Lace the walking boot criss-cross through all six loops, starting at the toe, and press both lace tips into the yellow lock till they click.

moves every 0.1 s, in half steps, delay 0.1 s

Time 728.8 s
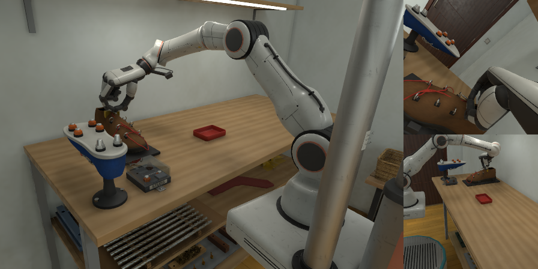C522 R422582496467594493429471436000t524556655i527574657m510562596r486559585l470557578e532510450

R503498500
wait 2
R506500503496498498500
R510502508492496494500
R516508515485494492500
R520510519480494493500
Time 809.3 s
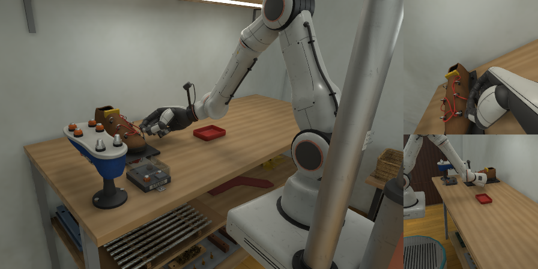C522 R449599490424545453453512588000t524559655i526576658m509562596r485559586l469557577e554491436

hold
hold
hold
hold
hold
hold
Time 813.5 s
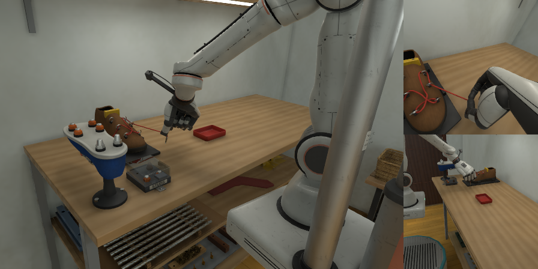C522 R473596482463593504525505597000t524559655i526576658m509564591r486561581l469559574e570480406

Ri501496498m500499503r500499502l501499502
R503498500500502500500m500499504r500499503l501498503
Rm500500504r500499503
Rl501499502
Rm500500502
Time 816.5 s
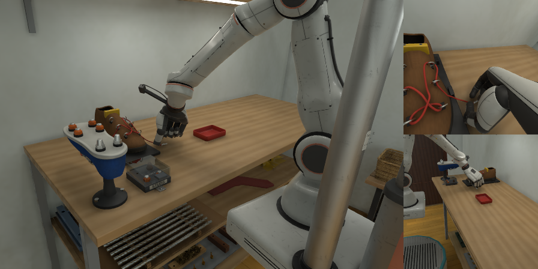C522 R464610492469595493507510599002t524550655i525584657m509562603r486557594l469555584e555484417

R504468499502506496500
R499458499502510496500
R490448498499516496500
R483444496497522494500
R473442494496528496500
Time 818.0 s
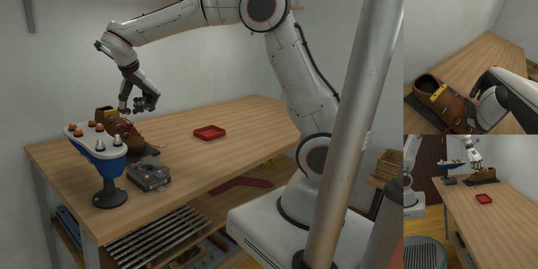C522 R439582488472596501562517577001t524550655i525584657m509562605r486557594l469555584e534494419

R478510496497506503500
R485506498
R492504500500502503500
hold
R503498500499500501500
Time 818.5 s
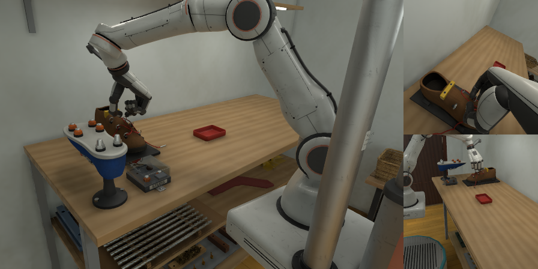C522 R434584487471596501565519574001t524550655i525584657m509562605r486557594l469555584e530497420

hold
R503498500
hold
hold
hold
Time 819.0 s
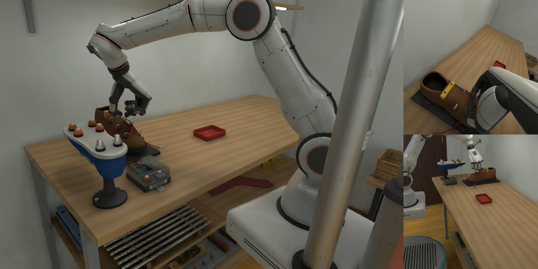C522 R434584487470595500565520574001t524550655i525584657m509562605r486557594l469555584e530497420

hold
hold
hold
hold
hold
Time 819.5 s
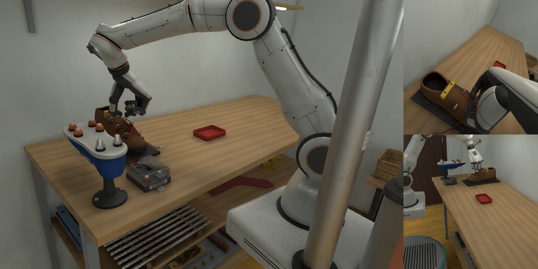C522 R434584487470595500565520574001t524550655i525584657m509562605r486557594l469555584e530497420

hold
hold
hold
hold
hold
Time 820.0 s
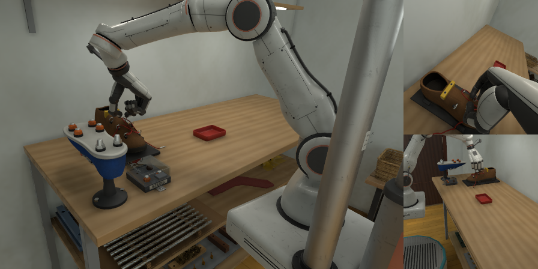C522 R434584487470595500565520574001t524550655i525584657m509562605r486557594l469555584e530497420

hold
hold
hold
hold
hold
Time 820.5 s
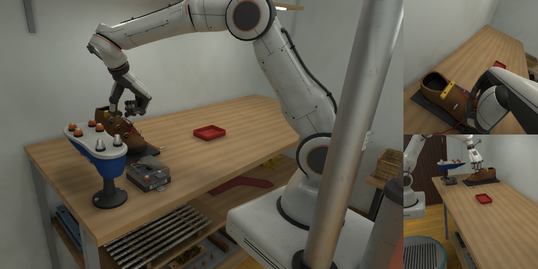C522 R434584487470595500565520574001t524550655i525584657m509562605r486557594l469555584e530497420

hold
hold
R503500500
R503504503i500499500
R505508506
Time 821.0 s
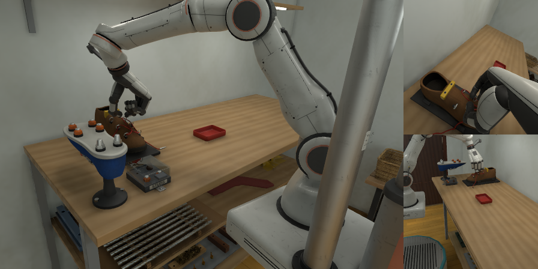C522 R434585487470595500565520574001t524550655i525584657m509562605r486557594l469555584e530497421

R505512509
R504512507
R503512506
R504510504
R503508503
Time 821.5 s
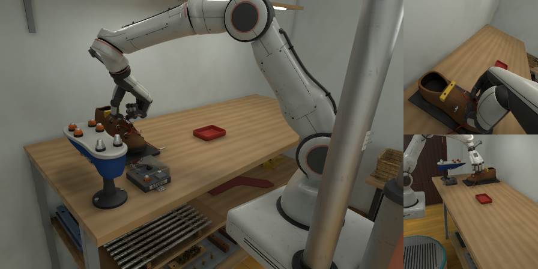C522 R434588489470596500565520574001t524550655i525584657m509562605r486557594l469555584e529497422

R503506503
R501504501
R503502500
R503500500
hold
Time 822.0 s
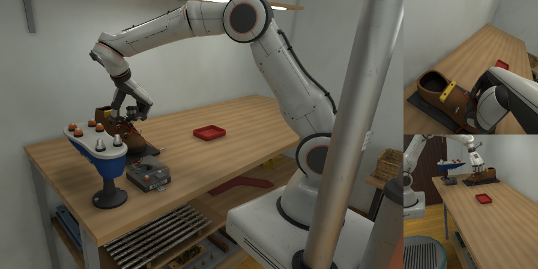C522 R434590489470595500565520574001t524550655i525584657m509562605r486557594l469555584e528498422

hold
hold
hold
hold
hold
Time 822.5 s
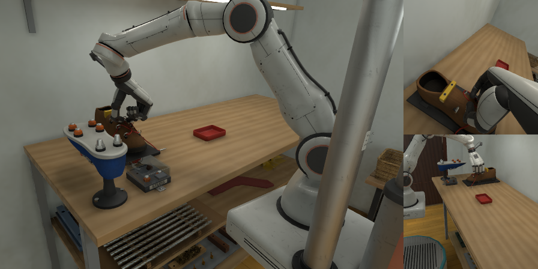C522 R434590490470595500565520574001t524550655i525584657m509562605r486557594l469555584e528498422

hold
hold
hold
hold
hold
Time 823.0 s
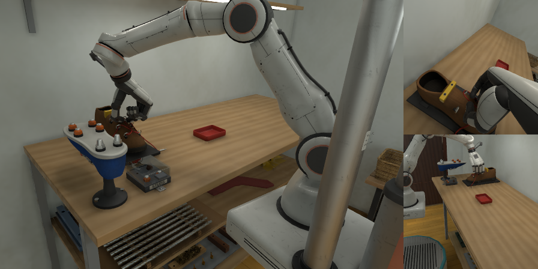C522 R434590490470595500565520574001t524550655i525584657m509562605r486557594l469555584e528498422

hold
hold
hold
hold
hold
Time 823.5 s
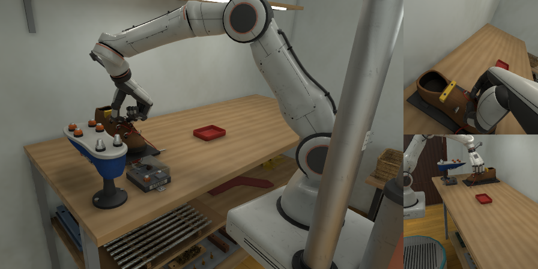C522 R434590490470595500565520574001t524550655i525584657m509562605r486557594l469555584e528498422

hold
hold
hold
hold
R503500500
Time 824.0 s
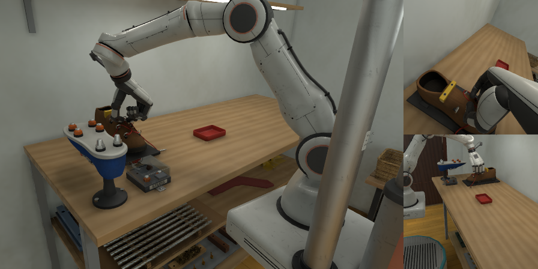C522 R434590490470595500565520574001t524550655i525584657m509562605r486557594l469555584e528498422

R501502501t500503500i500497500
Rt501505500i501495500
Rt501505500i501495500
R503504500i501495500
Rt500504500i500495500
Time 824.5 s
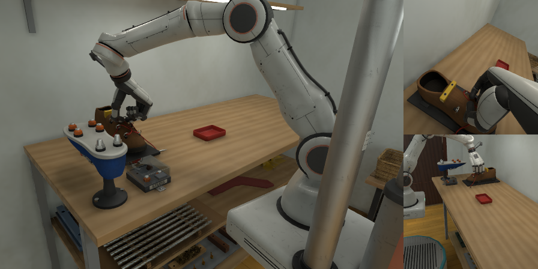C522 R434590489470595500565520574000t524552655i526579657m509562605r486557594l469555584e528498422

Ri500495500
Rt501505499i500500499
Rt501506499i500500499
hold
hold
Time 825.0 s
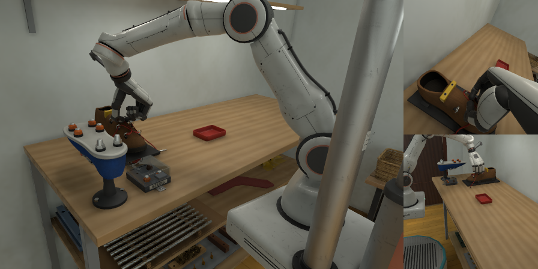C522 R434590489470595500564520574000t523553655i526578657m509562605r486557594l469555584e528498422

hold
Rt501505500
hold
hold
Rt501502499
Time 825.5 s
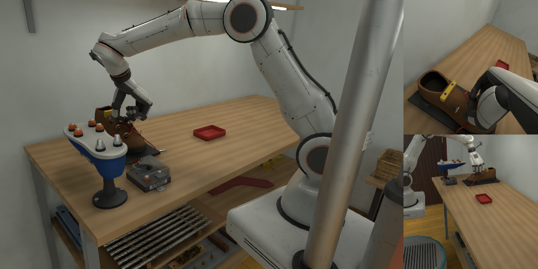C522 R434590489470595500564520574000t523554656i526578657m509562605r486557594l469555584e528498422

Rt501503498i500497498m500500499r500500499
Rt501505497i501495497m500499495r500500496l501501496
hold
Rm500500495r500500496l501501496
Rm500500495r500500496l501501497
